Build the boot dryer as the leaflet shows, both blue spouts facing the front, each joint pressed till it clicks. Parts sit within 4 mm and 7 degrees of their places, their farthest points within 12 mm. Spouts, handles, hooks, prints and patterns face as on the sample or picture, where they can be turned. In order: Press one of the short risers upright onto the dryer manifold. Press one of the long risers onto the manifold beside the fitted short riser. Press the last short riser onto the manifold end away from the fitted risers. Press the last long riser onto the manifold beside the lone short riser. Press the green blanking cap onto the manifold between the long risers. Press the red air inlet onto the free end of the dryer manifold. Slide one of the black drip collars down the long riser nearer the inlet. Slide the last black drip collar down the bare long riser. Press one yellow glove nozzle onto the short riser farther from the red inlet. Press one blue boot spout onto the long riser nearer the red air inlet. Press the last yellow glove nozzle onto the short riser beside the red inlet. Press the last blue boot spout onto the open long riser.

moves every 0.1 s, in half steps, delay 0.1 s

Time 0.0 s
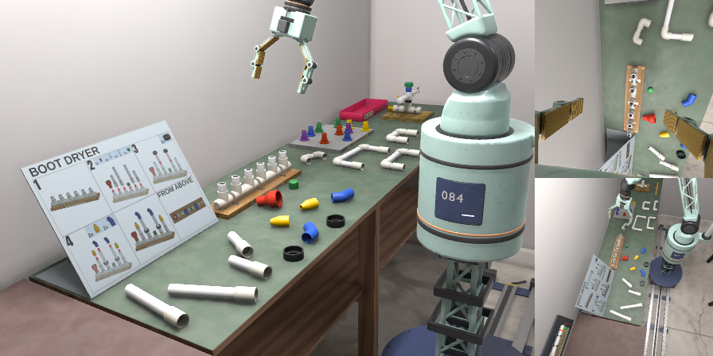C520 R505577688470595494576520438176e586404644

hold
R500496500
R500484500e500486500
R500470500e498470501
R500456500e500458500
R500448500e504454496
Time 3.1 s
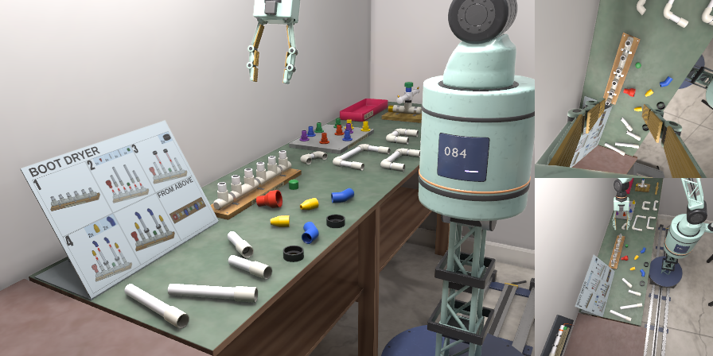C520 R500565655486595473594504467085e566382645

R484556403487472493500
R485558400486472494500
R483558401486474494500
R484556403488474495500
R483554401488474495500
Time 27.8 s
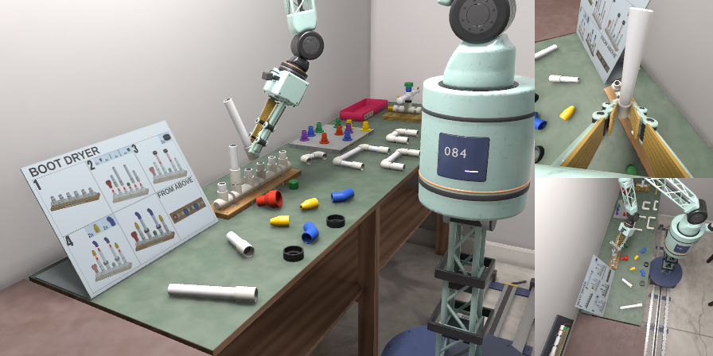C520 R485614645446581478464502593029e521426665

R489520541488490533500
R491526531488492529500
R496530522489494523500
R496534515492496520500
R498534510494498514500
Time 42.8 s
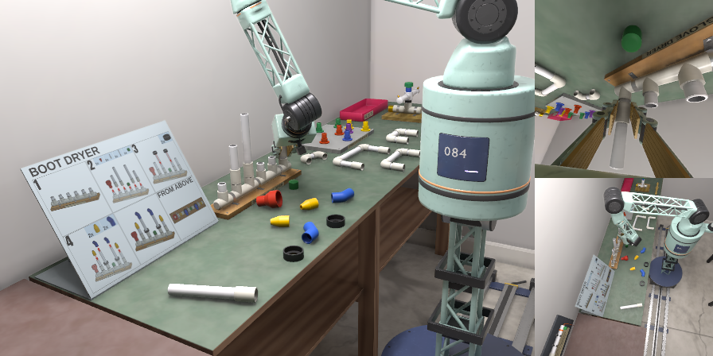C520 R508634693484559579402500480029e484473634

R498500501500498500509
R498500501500500500500
hold
hold
hold
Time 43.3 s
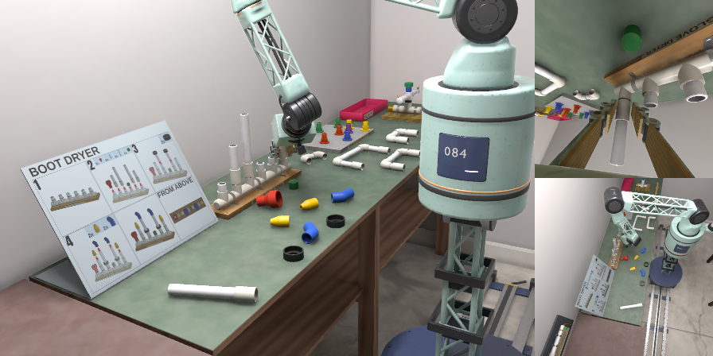C520 R508634693484559579402500480038e484473635

R500492500
R501480502
R501464502
R501454502
R501452502
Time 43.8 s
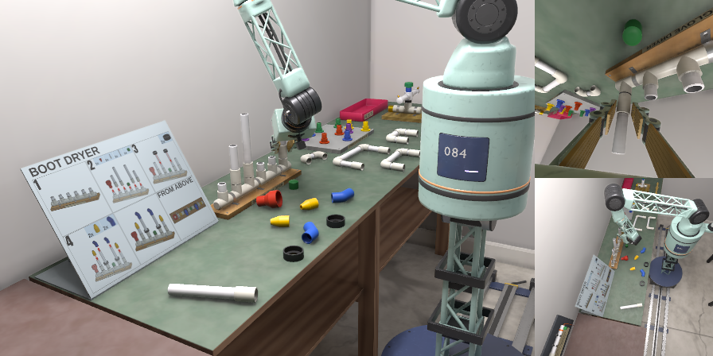C520 R508629693483559579402500479038e485468635

R502458504
R499470503
R501480502
R500490500
hold
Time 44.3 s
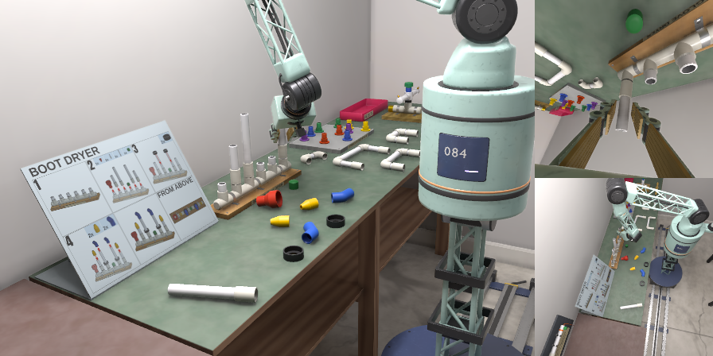C520 R508620693484559579402500479038e490457635

hold
R500500500502500499462
hold
hold
hold
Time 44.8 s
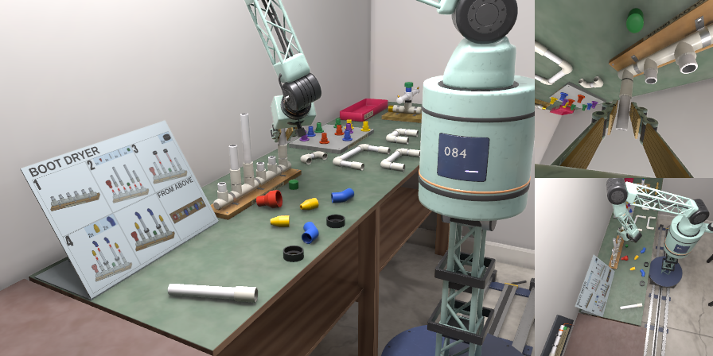C520 R508620693484559579402501479025e490457634

hold
hold
hold
hold
hold
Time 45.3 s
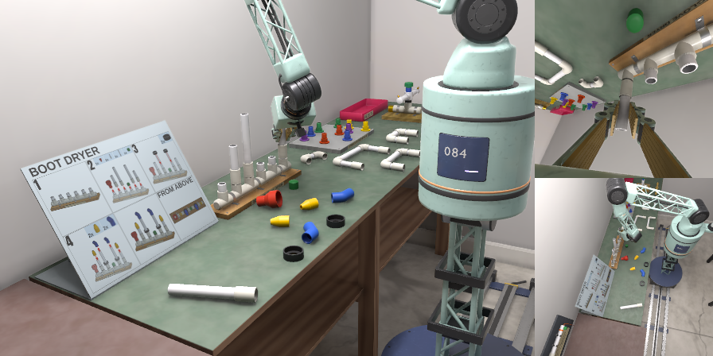C520 R508620693484559579402501479023e490457634

hold
R498502501
R498508501499502503500
R498512501
R498516501
R498520501
R496524502
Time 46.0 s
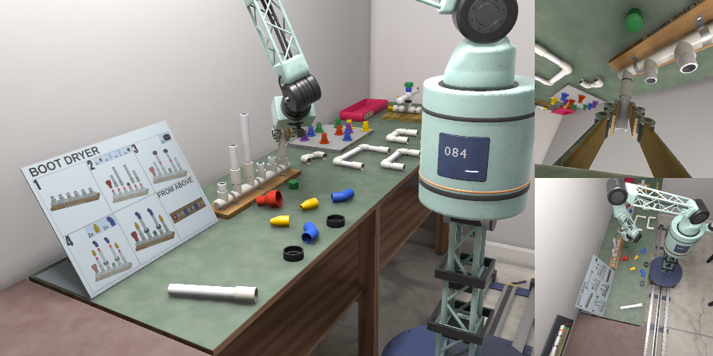C520 R508620693484558580402500480023e489458633

R497528504
R497532504
R500502500500500500500
R498500501498500501500
hold
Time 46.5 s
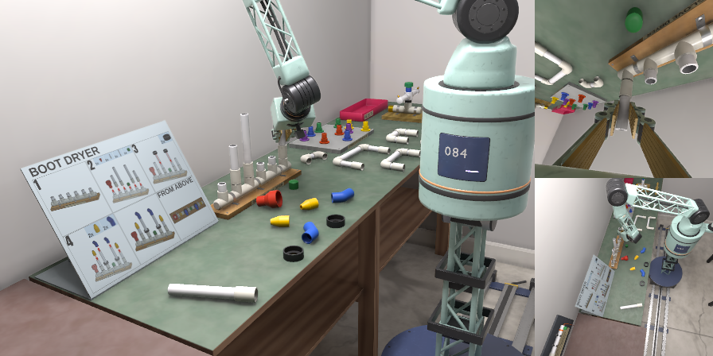C520 R508621693484558580402501480023e489459633

hold
hold
hold
R498502501498500501524
R498502501496500502500
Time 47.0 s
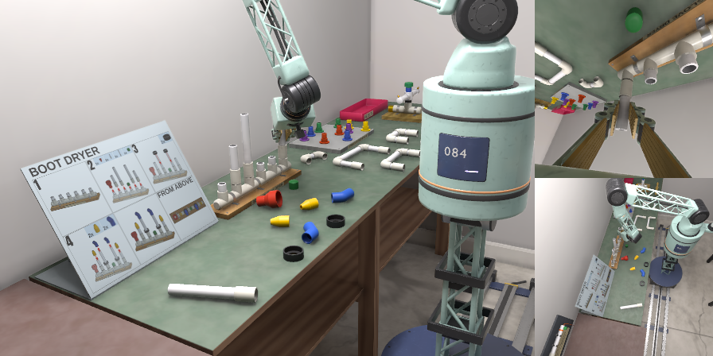C520 R508621693484558580402501480023e489459633

hold
R501500502
hold
hold
R500500500
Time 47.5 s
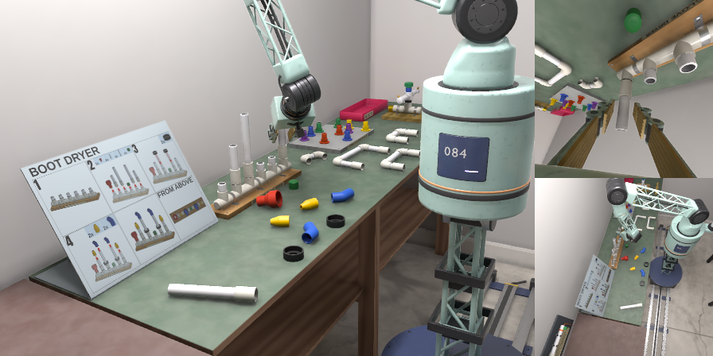C520 R508621693484559579402499480047e489458634

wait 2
R502494486
R503488470
R499488445500504500500
R493498425500510500508
R489506407498522501500
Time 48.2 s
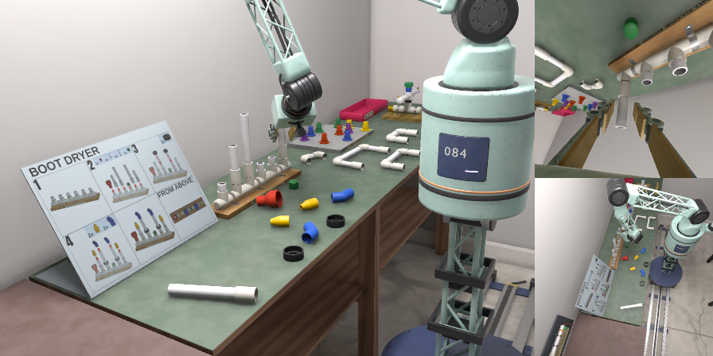C520 R508619687484559579402499481047e489456626

R485512400496532502500
R483516399495538503500
R482516402493540504500
R481516400493540504500
R479516396491540505500
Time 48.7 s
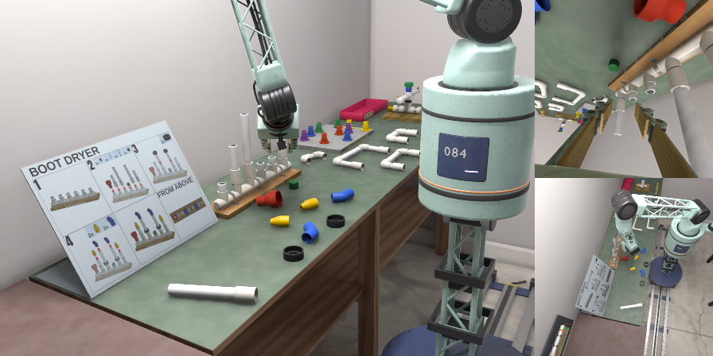C520 R504622663504560580400496508055e487453595

R476518391491540505500
R477516388491540505500
R476516387491538505500
R476516387491536505500
R477516388493534504500
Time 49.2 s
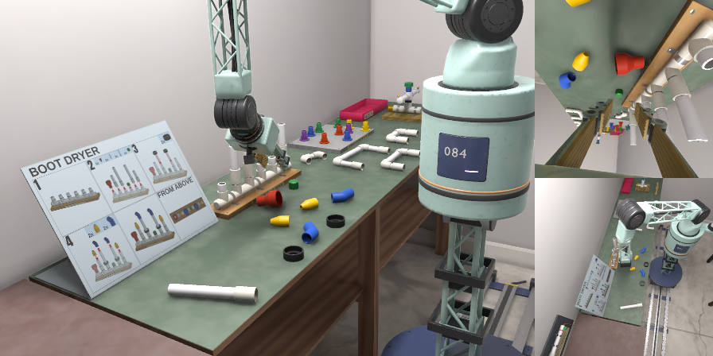C520 R498625634527564572409492541055e489454576

R475514389493534504500
R474512387491534505500
R475512389491534505500
R477512388493534504500
R474512387493534504500
